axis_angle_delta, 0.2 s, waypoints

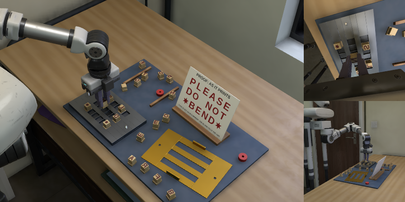R 628 48 63, -1 -1 -100, 98 -20 -1, 16. Base. Camera -45 -636 1036, 56 41 -72, 59 -81 0

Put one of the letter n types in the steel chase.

position: 0.0 -0.1 -1.0; rotation: 0.63 -0.73 -0.25 0.1; gripper: 0.0
base: 0.0 0.0 0.0
